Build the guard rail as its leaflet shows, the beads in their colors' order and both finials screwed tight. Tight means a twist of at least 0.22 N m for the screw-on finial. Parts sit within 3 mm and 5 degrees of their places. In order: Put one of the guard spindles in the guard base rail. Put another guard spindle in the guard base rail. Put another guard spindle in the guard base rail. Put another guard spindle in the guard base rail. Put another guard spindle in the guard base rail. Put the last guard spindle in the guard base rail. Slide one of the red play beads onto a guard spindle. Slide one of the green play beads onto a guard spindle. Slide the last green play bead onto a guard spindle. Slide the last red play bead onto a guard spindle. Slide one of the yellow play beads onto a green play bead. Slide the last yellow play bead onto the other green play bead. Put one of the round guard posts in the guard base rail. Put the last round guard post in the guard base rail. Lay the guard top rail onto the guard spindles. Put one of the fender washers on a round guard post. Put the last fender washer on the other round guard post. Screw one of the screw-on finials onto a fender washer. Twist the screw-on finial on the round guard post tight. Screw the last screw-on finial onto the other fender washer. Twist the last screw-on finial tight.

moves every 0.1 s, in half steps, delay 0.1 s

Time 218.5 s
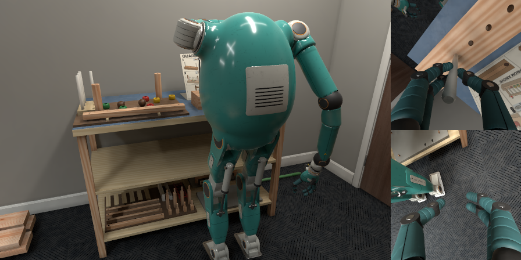C522 R635708545478595524598521506039t500471645i512528647m488528647e641579524 L579563643505600499412505548003t500510645i512487646m488493646e508507613

Lt500494498i500508497m500502499
Lt500498499i500502499m500501499
Lt500501500i500499500m500499500
Lt500502500i500498500m500498500
Lt500504500i500497500m500496500
Lt500505500i500496500m500494501
Lt500512500i500489500m500484501
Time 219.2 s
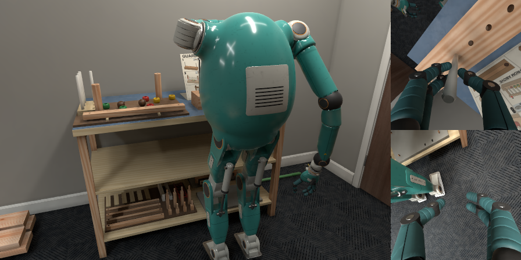C522 R635708545478595524598521506039t500471645i512528647m488528647e641579523 L579563643505600499412505548009t500513645i512483647m488491646e508507613

Lt500510500i500491500m500487500
Li500496500m500491500
Li500501500
hold
hold
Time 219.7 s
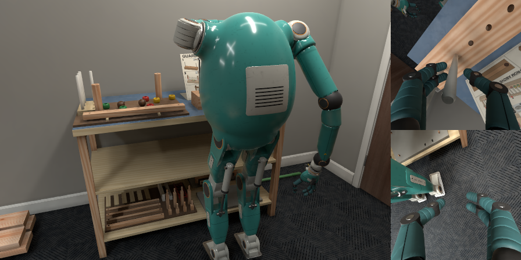C522 R635708545478595524598521506039t500471645i512528647m488528647e641579523 L579563643505600499412505548030t500524645i512476647m488478647e508507613

hold
hold
L500484500
L500464500
L500438500
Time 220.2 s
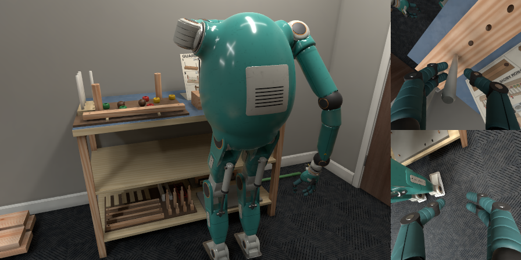C522 R635708545478595524598521506039t500471645i512528647m488528647e641579524 L579561643505600499412505548029t500524645i512477647m488477647e508505613

L500422500t500503500i500498500m500497500e504450493
L496418499500494500500
L487424499500486500500t500502500
L456442497498476501500m500499500
L422458495499470502500i500499500
